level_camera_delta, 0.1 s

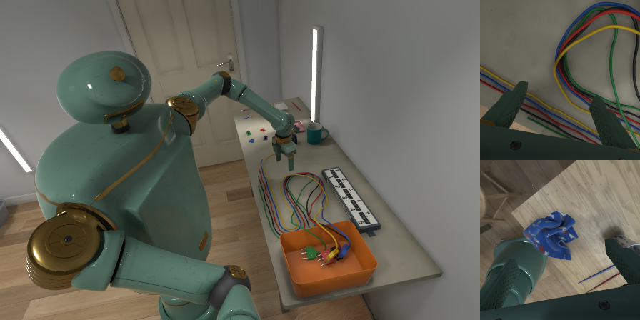R -63 632 22, 0 100 0, -24 0 -97, 110. L 98 736 943, -1 100 0, 48 0 -87, 80. Base. Camera 839, -8 59 80, 99 14 0

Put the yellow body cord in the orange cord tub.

R500500500 L498505507501498500500 B500500500
